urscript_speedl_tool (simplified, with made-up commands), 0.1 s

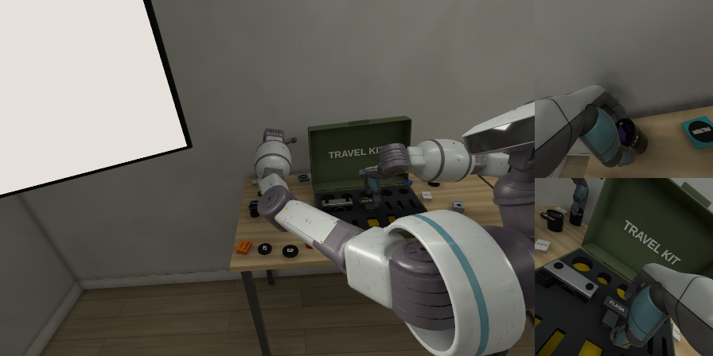R 318 699 951, 0 100 0, -1 0 100, 46, tips 22 13 153, 21 103 155, 8 54 91. L -65 721 1299, 0 100 1, 37 1 -93, 56, tips 21 -18 153, 34 -94 155, 9 -94 155. Base. Camera 1601, -7 51 86, 99 14 0

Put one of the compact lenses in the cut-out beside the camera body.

right: speedl(in_tool([-0.182, -0.014, -0.056, -0.01, -0.01, -0.63]), a=5)
right: rq_move(158)
right: set_thumb([0.000, 0.000, 0.000])
right: set_index([0.000, 0.000, 0.000])
right: set_middle([0.000, 0.000, 0.000])
left: speedl(in_tool([0.000, 0.000, 0.000, 0.00, 0.00, 0.00]), a=5)
left: rq_move(144)
left: set_thumb([0.000, -0.049, 0.001])
left: set_index([0.001, -0.028, 0.000])
left: set_middle([0.000, 0.043, 0.001])
set_base([0.000, 0.000, 0.00])
